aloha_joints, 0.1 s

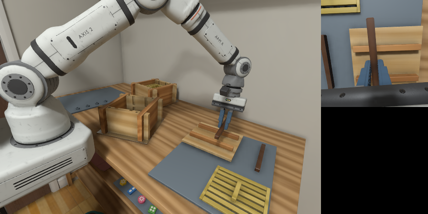R joints 34 50 78 -7 58 -39, 562 -363 104, -15 -2 -99, -16 99 1, 13. Torso joints 546. Base. Camera -15 -554 413, 68 62 -39, 68 -73 2
[0.591, 0.870, 1.370, -0.114, 1.017, -0.687, 0.12, 0.546, 0.000, 0.000, 0.000]

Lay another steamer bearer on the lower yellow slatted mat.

[0.530, 0.740, 1.572, -0.101, 0.961, -0.668, 0.00, 0.546, 0.000, 0.000, 0.000]
